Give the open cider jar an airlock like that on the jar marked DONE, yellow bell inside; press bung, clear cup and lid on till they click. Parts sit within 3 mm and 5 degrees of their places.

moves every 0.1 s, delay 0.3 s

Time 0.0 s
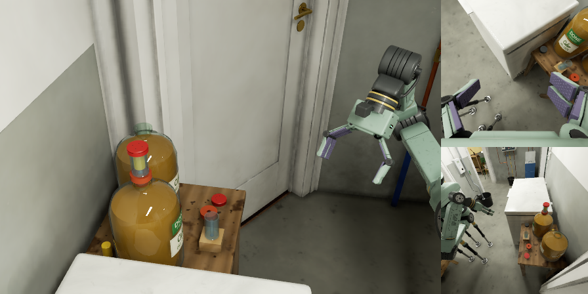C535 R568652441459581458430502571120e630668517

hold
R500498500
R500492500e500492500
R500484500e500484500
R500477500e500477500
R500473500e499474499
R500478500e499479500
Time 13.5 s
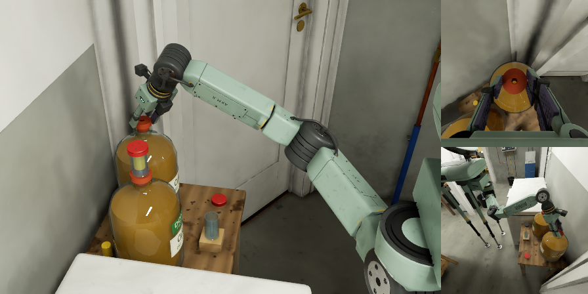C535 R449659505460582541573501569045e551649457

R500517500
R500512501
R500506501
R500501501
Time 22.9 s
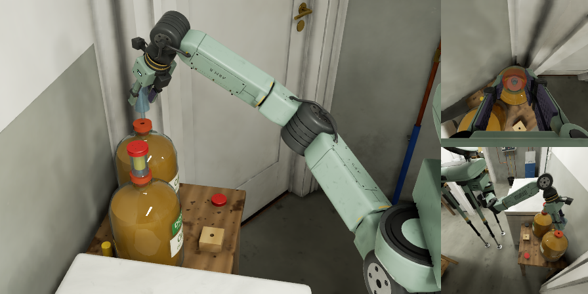C535 R449641505462584540573500569038e547634454

R500516500
R500515500
R500515500
R500515500
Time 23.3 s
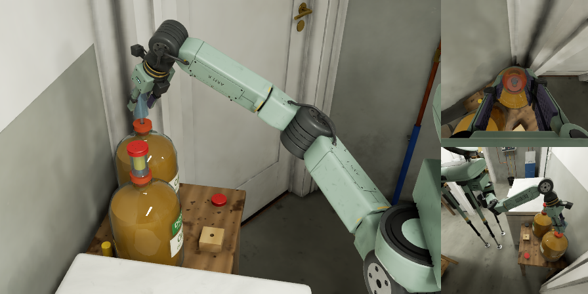C535 R448647506462583540573500568038e547638455

R500512500
R500513500
R500509500
R499504500
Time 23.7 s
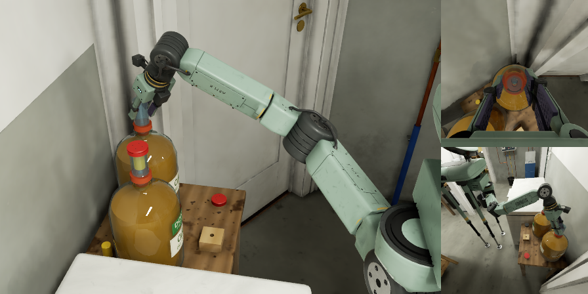C535 R448652506461583541573500569038e549641456

R500500500
R500497500
hold
hold
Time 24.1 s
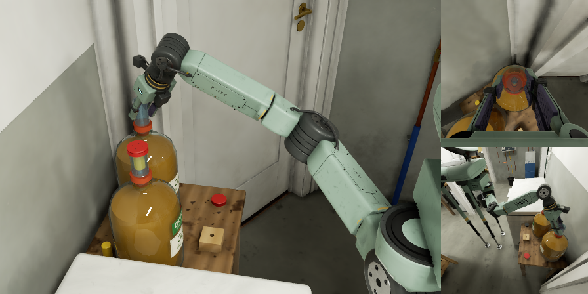C535 R448653506461582541573500569038e550642456

R500497499500500500513
hold
hold
hold
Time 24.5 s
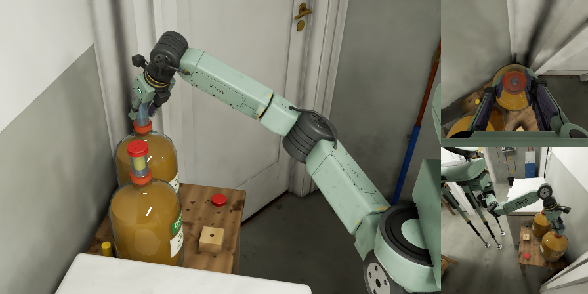C535 R448653506462583540573500569038e549641456

hold
hold
R504499497500500500508e502504502
R510498491
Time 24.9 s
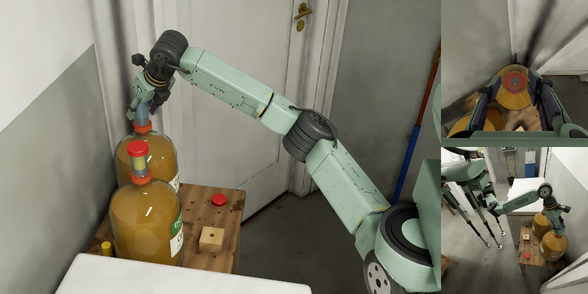C535 R448652506462583540573500569052e549640456

R516495481
R521492470
R513489461
R496489457
